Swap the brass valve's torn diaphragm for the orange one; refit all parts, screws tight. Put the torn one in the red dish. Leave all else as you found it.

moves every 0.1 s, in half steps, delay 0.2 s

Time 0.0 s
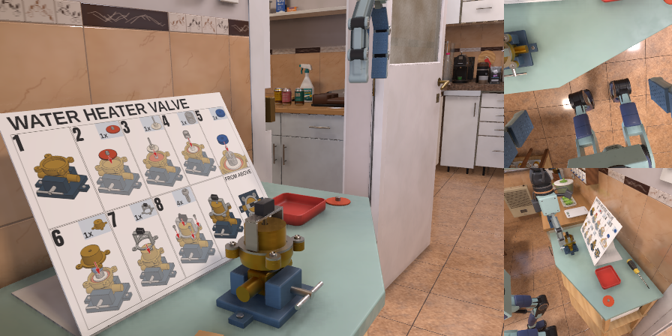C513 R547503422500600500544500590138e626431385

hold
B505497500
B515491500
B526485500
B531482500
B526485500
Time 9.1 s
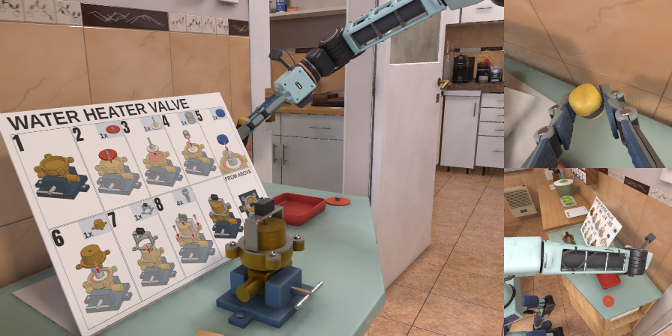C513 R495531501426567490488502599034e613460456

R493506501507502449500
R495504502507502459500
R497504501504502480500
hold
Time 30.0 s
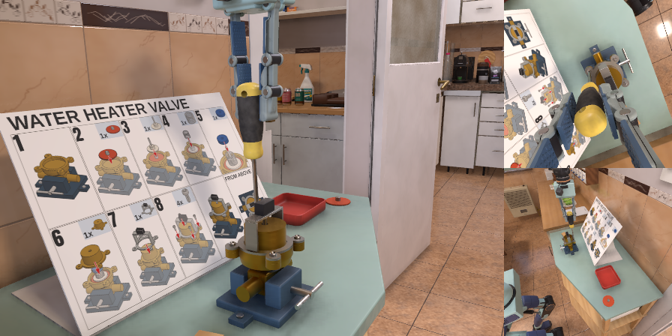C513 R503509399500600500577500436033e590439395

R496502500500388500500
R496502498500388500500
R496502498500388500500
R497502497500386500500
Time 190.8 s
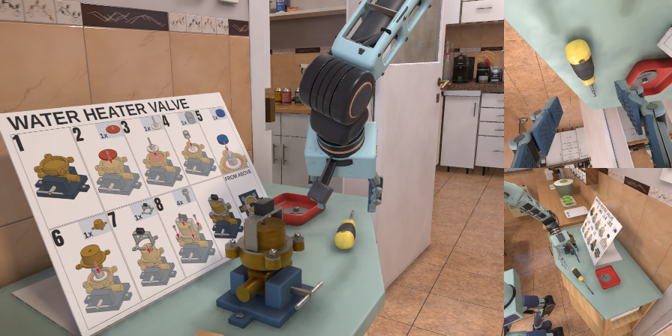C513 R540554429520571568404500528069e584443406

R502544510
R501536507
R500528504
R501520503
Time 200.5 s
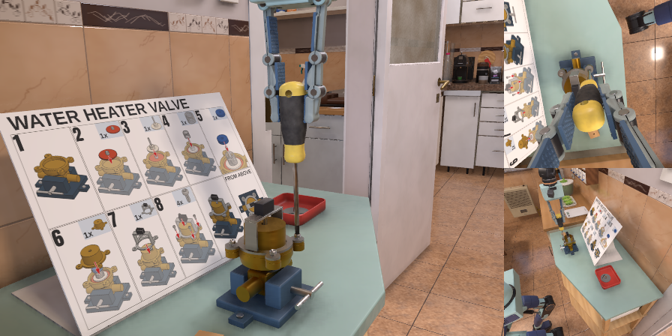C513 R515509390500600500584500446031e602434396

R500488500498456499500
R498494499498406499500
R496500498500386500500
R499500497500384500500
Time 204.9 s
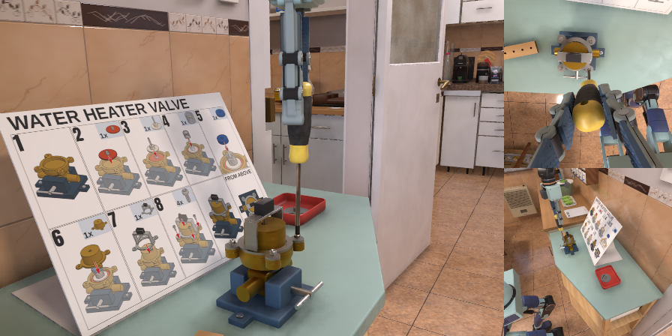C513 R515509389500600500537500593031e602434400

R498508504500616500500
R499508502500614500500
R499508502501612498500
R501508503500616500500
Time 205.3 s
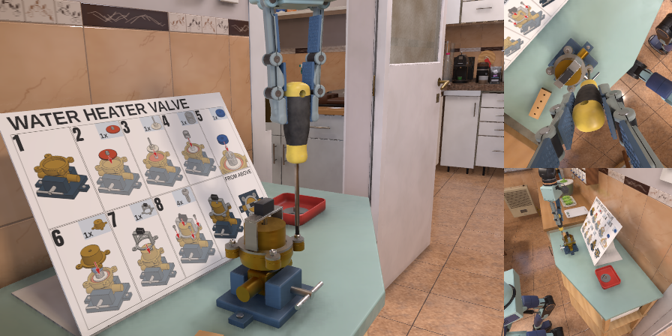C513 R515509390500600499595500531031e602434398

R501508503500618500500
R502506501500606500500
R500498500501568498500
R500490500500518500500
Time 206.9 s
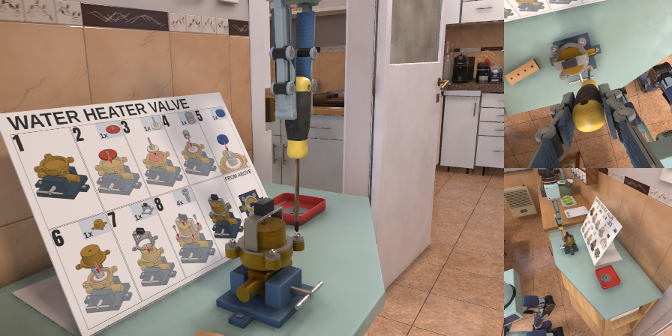C513 R515507389500600500546500589031e602434399

R502500501500382500500
R504500502500382500500
R504500502500382500500e502502516
R502500501500382500500
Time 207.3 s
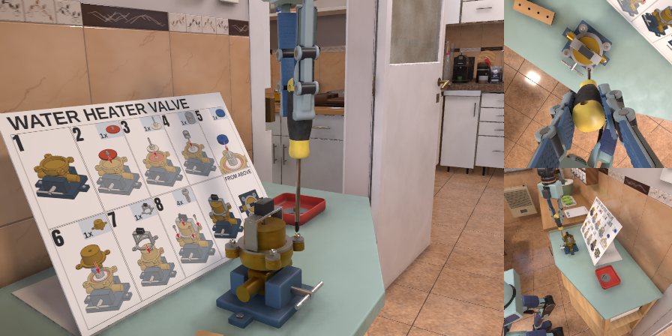C513 R516507389500600500459500591031e602434401

R501500503500382500500
R502500501499384502500
R501500503499382502500
R500498504500392500500
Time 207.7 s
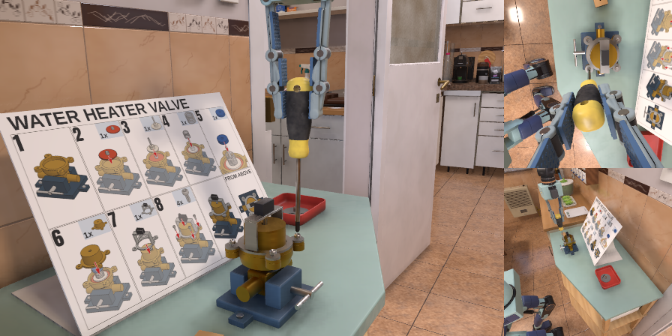C513 R516507389500600500403500524031e602435404

R499500502500434500500
R500500500500478500500
hold
R500498500500500500500
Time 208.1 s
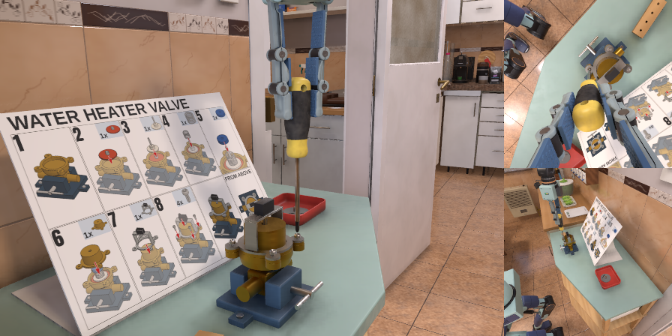C513 R516507390500600500412500453031e602435407

hold
R500500500500494500500
R499502502500462500500e498504514
R499502502500434500500
R500508500500458500500
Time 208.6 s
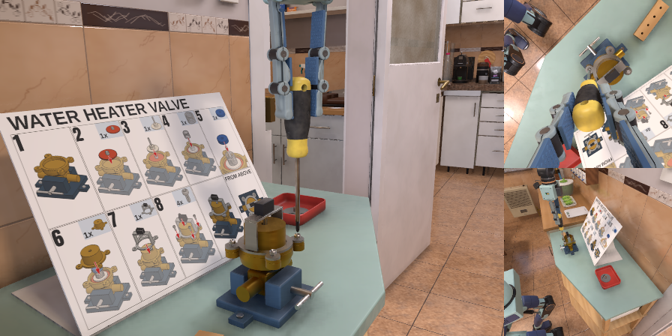C513 R516507390500600500413500450031e602435407

R501512498500504500500
R501510498500554500500
R501506498500594500500
R499506497500610500500
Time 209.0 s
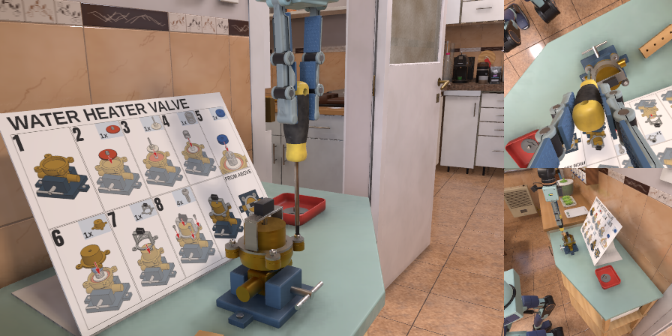C513 R516509390500600500429500430031e602436409

R499506497501616498500
R497506497501614498500
R499506497500614500500
R499506497500616500500
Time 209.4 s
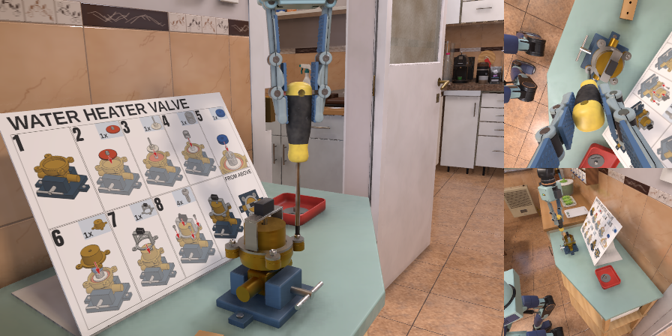C513 R516509389500600500400500500031e602435405

R496506498500616500500
R496506498500614500500
R496506500500616500500
R496506500500616500500
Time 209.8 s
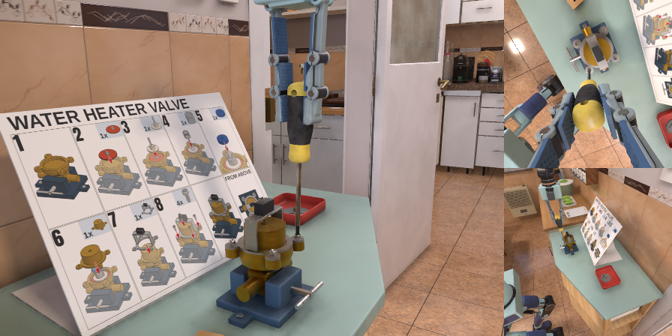C513 R516509389500600500435500576031e602435401

R496506500500616500500
R497506503500614500500
R497506503500616500500
R498506504500616500500
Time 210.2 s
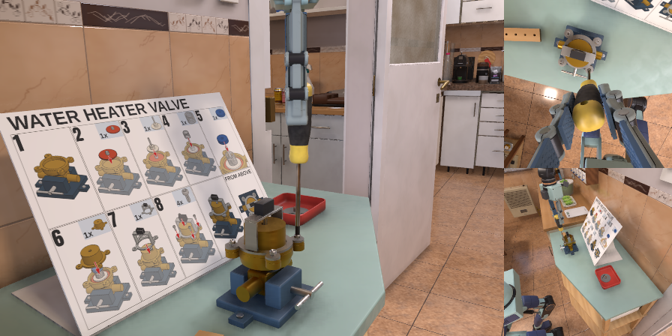C513 R515509389500600500515500599031e602434399

R499506502502616501500
R499506502502616501500e503498499
R498506504500616500500
R500506504500614500500
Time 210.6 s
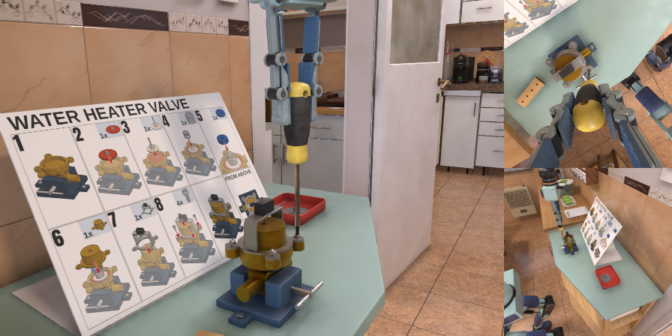C513 R515509389500600500585500552031e602434397

R501506503500616500500
R501506503502616501500
R501506503500606500500
R501498503500568500500
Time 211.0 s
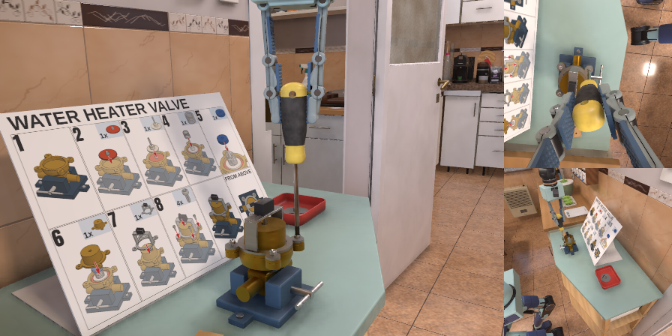C513 R515509390500600499595500468031e602434397

R500490500502516501500
R498488499502456501500
R499494497500406500500
R498500499500386500500
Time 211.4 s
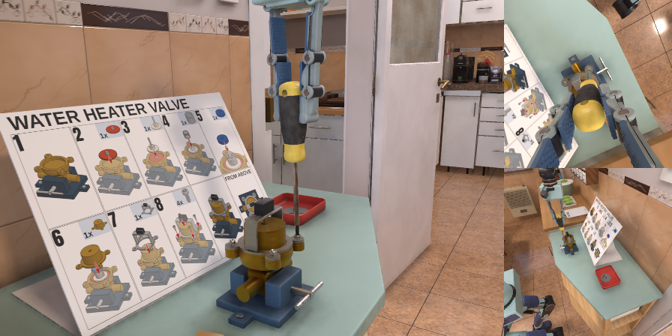C513 R515508390500600500569500427031e603434396

R499500497500384500500
R499500497500384500500
R499500497500382500500
R501500498500382500500
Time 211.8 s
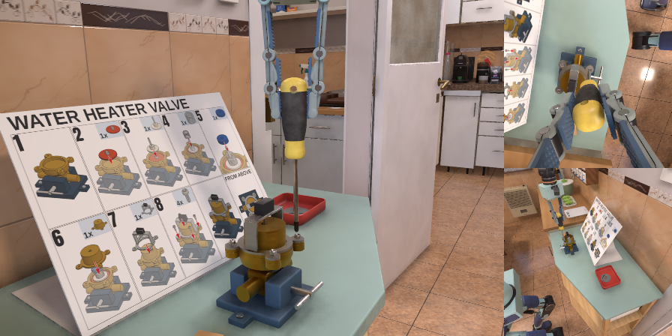C513 R515507390500600500600500497031e603434397

R502500496500384500500
R502500496500384500500e498502514
R503500499500384500500
R502498501500386500500
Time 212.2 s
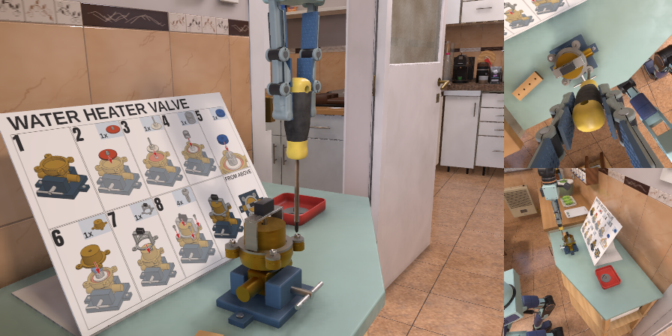C513 R515507389500600500564500577031e602434398

R503498499500384500500
R503500499500384500500
R504500500500384500500
R504500502500384500500
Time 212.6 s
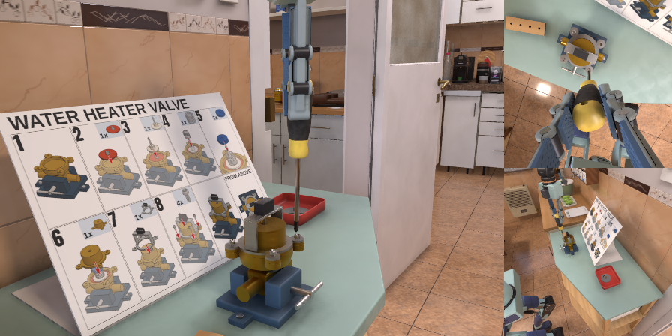C513 R515507389500600500480500598031e603434400

R504500502500382500500
R501500503500384500500
R501500503500382500500e497504521
R501500503500380500500
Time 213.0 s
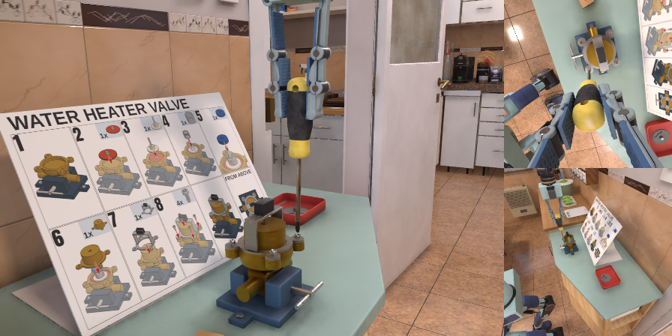C513 R516507389500600500411500546031e603434402

R501500503500390500500
R500498500500434500500
hold
hold
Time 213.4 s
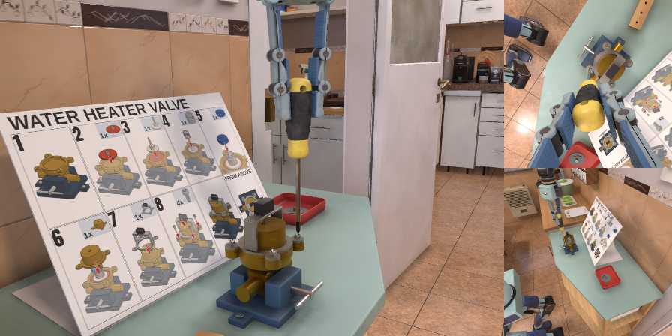C513 R516507390500600500408500460031e602435406

R500500500499500502500
hold
R500500500500500500500
R499500502501494498500
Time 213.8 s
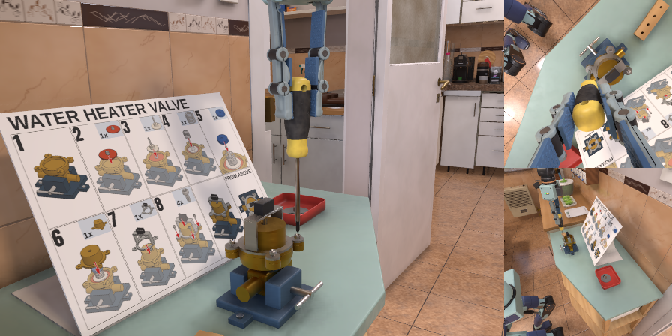C513 R516507390500600500413500452031e603435407

R499502502501462498500
R499504502500436500500
R499510502500460500500
R500512500500502500500
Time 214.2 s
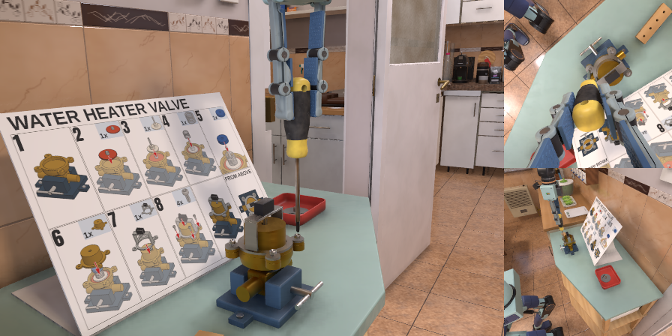C513 R516507390501600500420501441031e602436408

R500510500502554501500
R501506498503594499500
R499506497503612499500
R499506497503614499500
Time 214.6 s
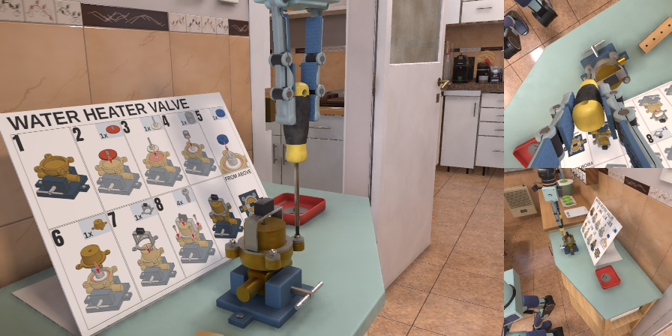C513 R516509390500600500420500440031e602435408

R501506498502614501500
R498508499502614501500
R498508499500614500500
R496508500500616500500
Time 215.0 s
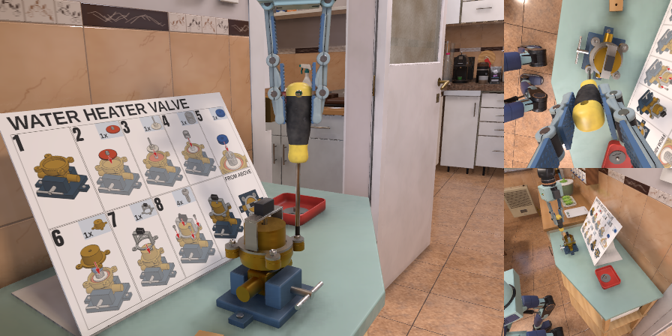C513 R516509389500600500402500522031e602435403

R496508500502616501500
R496508500503614499500
R497508503502614501500
R497508503502614501500
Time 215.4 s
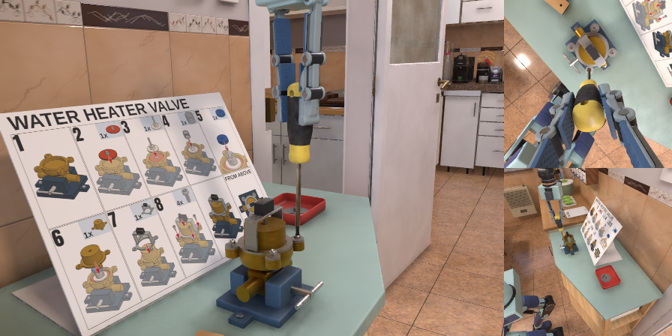C513 R516509389500600500454500589031e602434401

R497508503502616501500
R497508503503616499500
R498508504502616501500
R500508504502616501500e501500498
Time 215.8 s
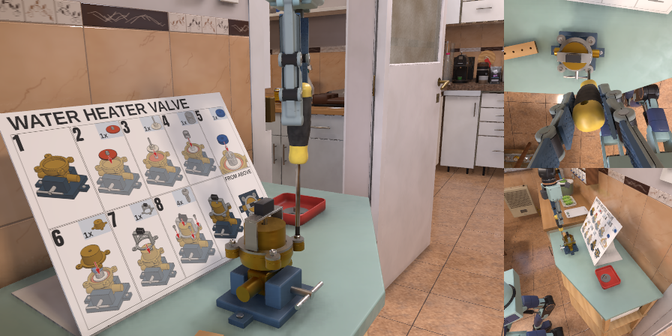C513 R515509389500600500537500593031e602434399

R500508504502614501500
R500508504500614500500
R500508504503616499500
R499508502503616499500
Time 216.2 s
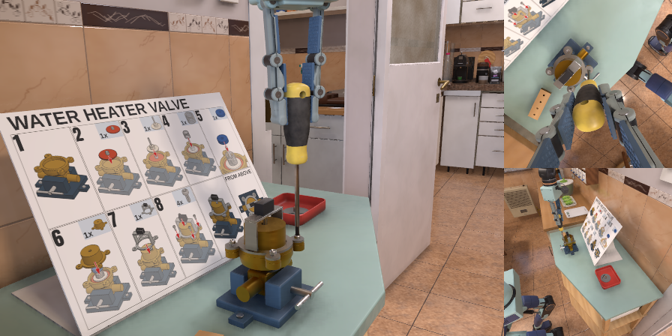C513 R515509390500600500595500532031e602434398

R501508503503614499500
R501506503502608501500
R502498501502566501500
R500490500502518501500
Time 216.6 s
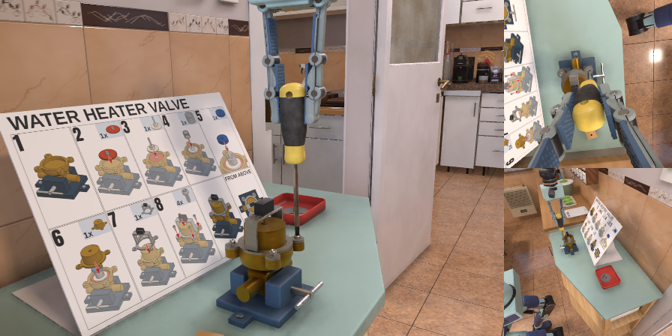C513 R515509390501600500585499448031e602434396

R498490499502456501500
R498494499500406500500
R498500499500386500500
R498500499500384500500
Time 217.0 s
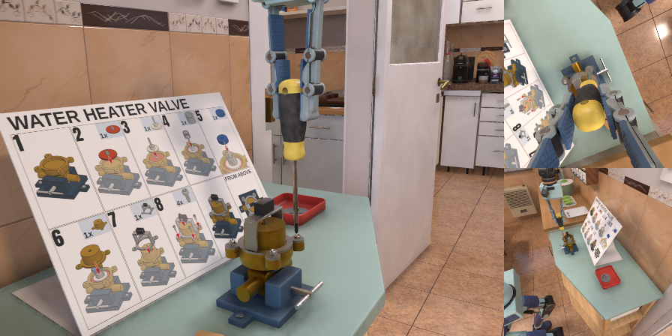C513 R515508390500600500578500437031e603434395

R499500497498384499500
R499500497499384497500
R501500498500382500500
R502498496500382500500e501500513
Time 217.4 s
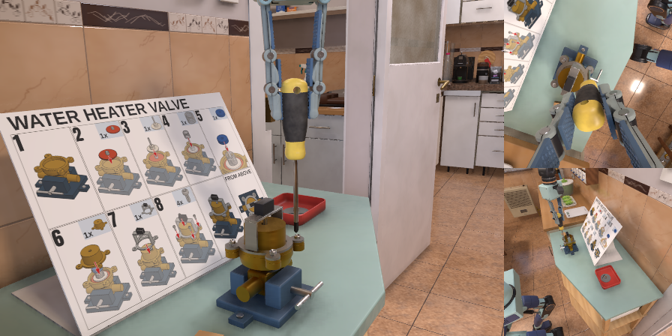C513 R515508390500600500598500519031e602434397

R503498497500384500500
R501500498498384499500
R503500499498384499500
R503500499500382500500
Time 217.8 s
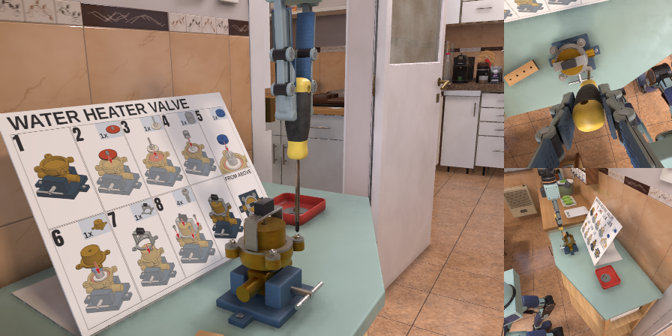C513 R515507389500600501545500589031e602434399

R503500499500382500500
R502500501501382498500
R502500501500384500500
R504500502500384500500
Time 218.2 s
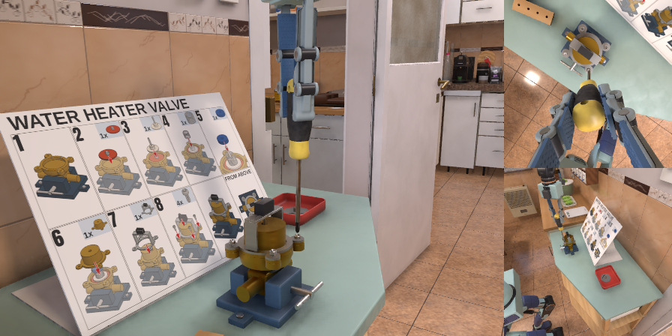C513 R516507389500600500459500591031e602434401

R504500502500384500500
R501500503500382500500e497504521
R501500503498382499500
R501498503498390499500
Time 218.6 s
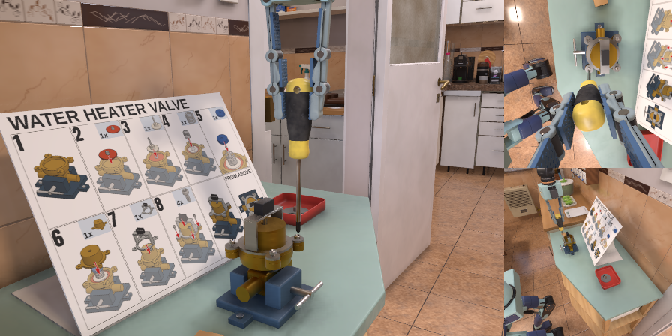C513 R516508389500600501403500525031e603434402

R500498500500432500500
hold
R500500500
R500500500500500500500
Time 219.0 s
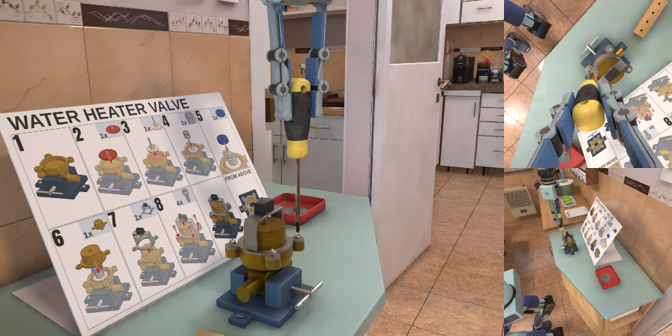C513 R516507390500600500412501453031e602435406

hold
R500500500500492500500
R500502500500462500500
R500504500497436501500
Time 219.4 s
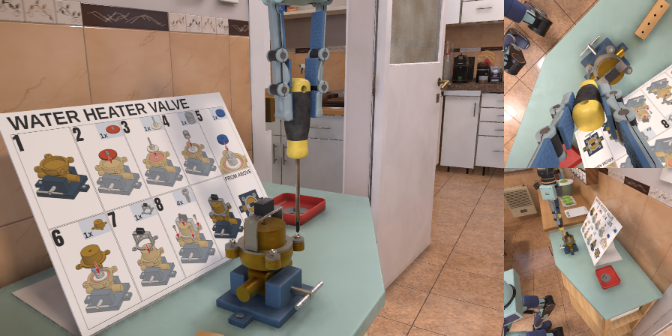C513 R516508390500600500413501451031e602435406

R500510500497458501500
R500514500500502500500
R501510498500554500500
R499508497501594498500
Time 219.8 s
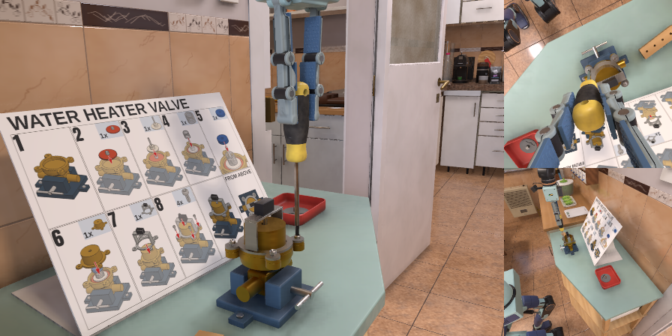C513 R516509390500600499431500428031e602436408

R499508497501612498500
R499508497501616498500
R498508499500616500500
R498508499500616500500
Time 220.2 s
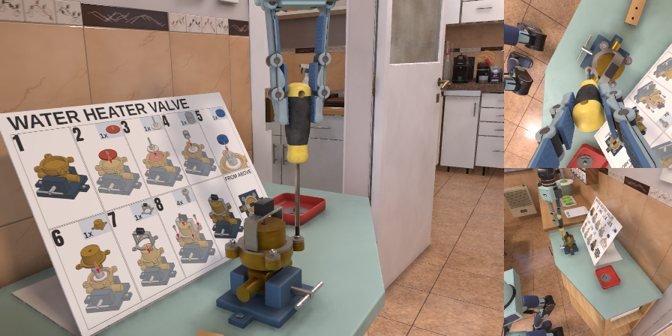C513 R516509389500600500401500489031e602435405

R496508498500616500500
R496508498501614498500
R496508500500614500500
R497508501500616500500
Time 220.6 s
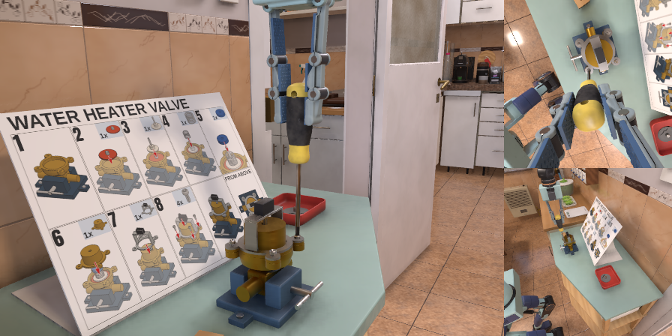C513 R516509389500600500427500568031e603434402

R497508501500616500500
R497508503500616500500
R497508503500614500500
R497508503500616500500
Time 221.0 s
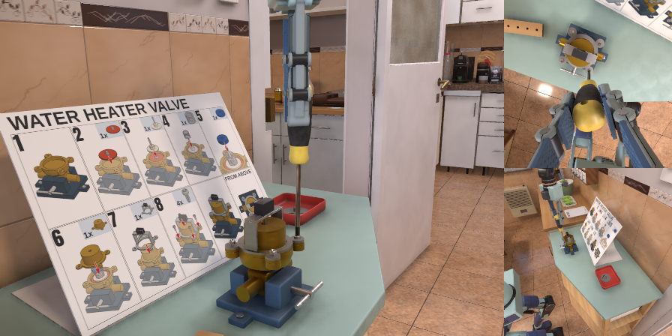C513 R515509389500600500505500600031e602434399

R499508502500616500500
R499508502500616500500
R499508502500616500500
R499508502500616500500
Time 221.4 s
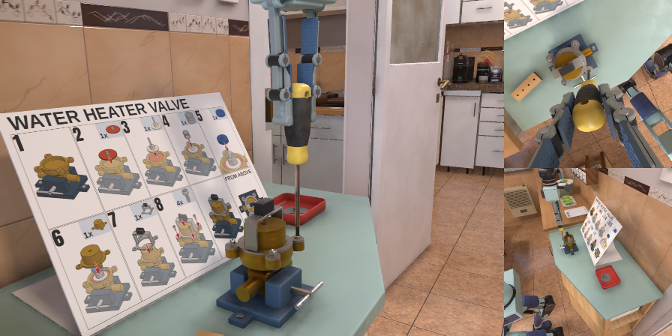C513 R515509390500600500579500561031e602434398

R501508503500614500500
R501508503500614500500
R501508503501618498500
R500506500501610498500e502500501
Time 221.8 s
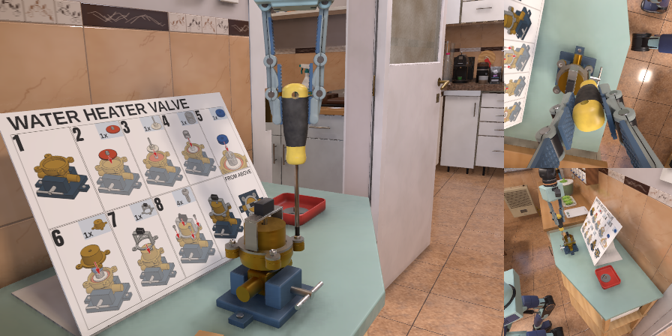C513 R515509390500600499598500479031e602434396

R500498500502568501500
R500492500502516501500
R500490500500456500500
R498494499500408500500
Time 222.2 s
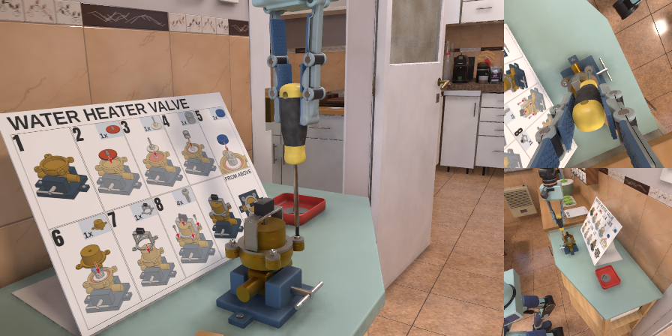C513 R516509390500600500568500427031e603434395

R498498499500386500500
R498500499500382500500
R498500499500382500500
R499500497500384500500
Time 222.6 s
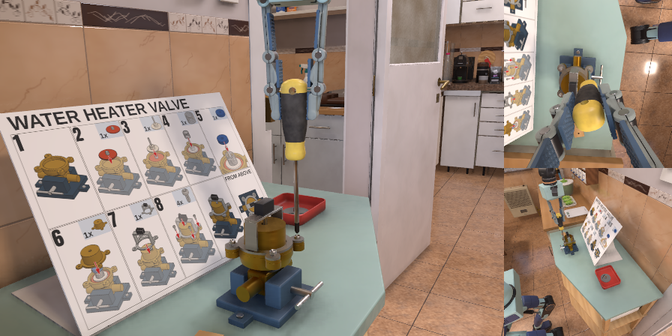C513 R515508390500600500599500487031e602434396

R500500496498382499500
R501500498498384499500
R501500498500384500500
R501500498499382502500
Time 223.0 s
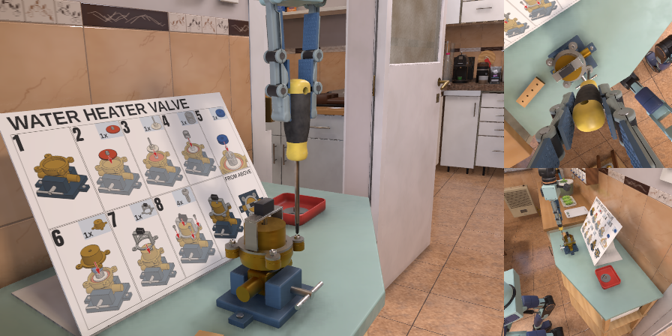C513 R515508389500600500572500569031e602434398

R501500498500382500500
R503500499500384500500e500502515
R503500499500384500500
R504500502500384500500
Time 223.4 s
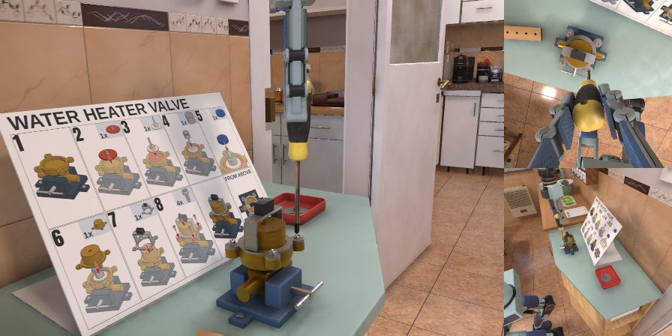C513 R515508389500600500490500600031e602434399

R503500499500384500500
R503500499500382500500
R504498502500382500500
R503498503500382500500
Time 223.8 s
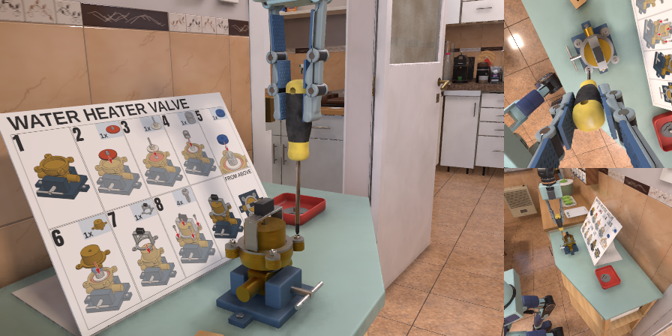C513 R516508389500600500417500555031e602435402

R501500503500382500500
R499500502500390500500
R500500500500434500500
hold
